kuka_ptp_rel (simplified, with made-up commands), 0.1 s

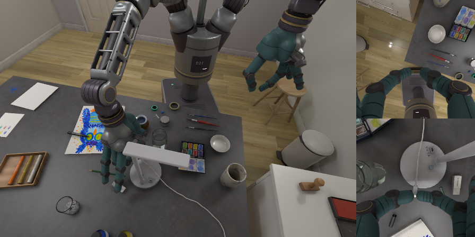R joints 15 59 -20 51 13 59 8, 879 -497 57, 15 17 -97, 78 -63 1, 5, tips 0 -19 208, 37 147 221, 0 14 210, -37 145 221. L joints -27 38 -15 81 -11 65 108, 752 50 310, 4 -2 -100, -1 -100 2, 20, tips 0 26 232, 37 -164 207, 0 -22 235, -37 -164 207. Torso joints 20. Camera 1228 -407 756, -60 15 -78, 17 98 6

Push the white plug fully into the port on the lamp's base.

R: PTP_REL {A1 1.49, A2 -3.13, A3 2.13, A4 4.66, A5 2.11, A6 -3.08, A7 -2.44}
R: GRIP(0.0)
L: PTP_REL {A1 -1.16, A2 -0.60, A3 0.16, A4 2.78, A5 -0.53, A6 -5.14, A7 0.75}
